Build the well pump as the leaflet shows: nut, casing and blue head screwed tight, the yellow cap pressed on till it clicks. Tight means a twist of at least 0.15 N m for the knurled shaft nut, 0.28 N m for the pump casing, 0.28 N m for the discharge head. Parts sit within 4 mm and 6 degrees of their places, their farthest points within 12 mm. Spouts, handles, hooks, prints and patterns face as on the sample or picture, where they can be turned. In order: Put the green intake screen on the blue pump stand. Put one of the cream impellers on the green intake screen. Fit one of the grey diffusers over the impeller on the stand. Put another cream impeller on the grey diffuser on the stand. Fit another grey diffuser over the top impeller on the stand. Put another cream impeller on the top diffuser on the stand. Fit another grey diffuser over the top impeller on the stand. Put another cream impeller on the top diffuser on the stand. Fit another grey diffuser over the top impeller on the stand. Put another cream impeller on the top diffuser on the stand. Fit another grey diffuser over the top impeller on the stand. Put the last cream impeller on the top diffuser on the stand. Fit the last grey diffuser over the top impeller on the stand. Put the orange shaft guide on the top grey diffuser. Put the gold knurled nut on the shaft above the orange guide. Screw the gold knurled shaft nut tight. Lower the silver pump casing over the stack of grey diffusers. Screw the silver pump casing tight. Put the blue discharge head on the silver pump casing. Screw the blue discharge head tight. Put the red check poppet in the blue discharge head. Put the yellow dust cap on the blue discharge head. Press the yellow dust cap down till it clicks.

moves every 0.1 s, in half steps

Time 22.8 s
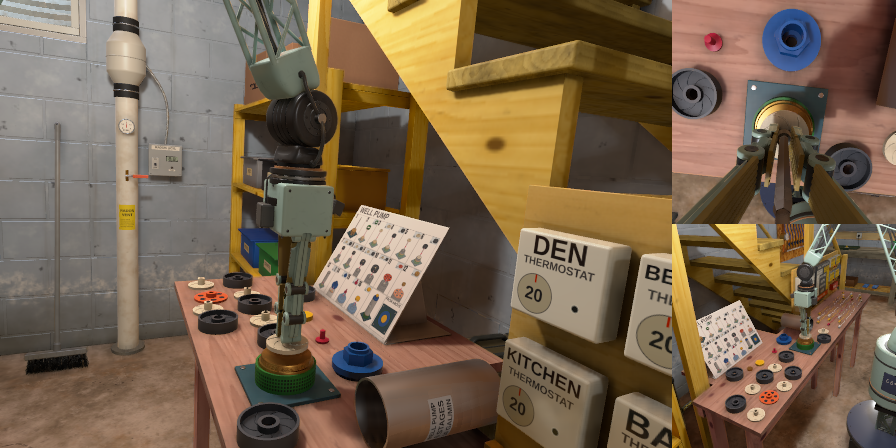C508 R482569418499600500541500409016e434385377

R499520498
hold
R502500499
hold
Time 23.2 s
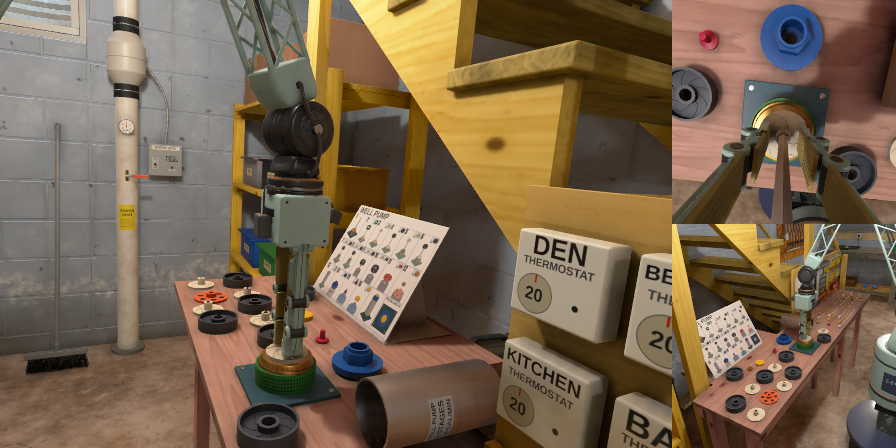C508 R482572418500600500541500409039e435386379

hold
hold
hold
hold
R495480498
